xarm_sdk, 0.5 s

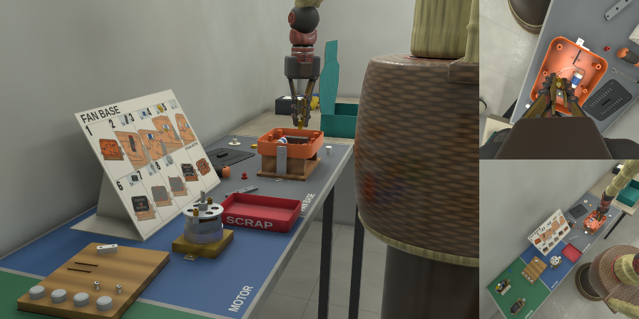R 453 -268 151, 0 1 -100, 79 61 0, 10. Base. Camera -88 995 414, 49 -83 -27, -86 -51 0
arm.set_servo_cartesian([453.3, -267.6, 150.9, 179.8, -0.3, 127.8])
arm.set_gripper_position(67)
base.move(0.0, 0.0, 0.0)

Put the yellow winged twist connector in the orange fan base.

arm.set_servo_cartesian([452.2, -268.7, 125.9, 180.4, -0.2, 128.3])
arm.set_gripper_position(44)
base.move(0.0, -0.1, 0.0)
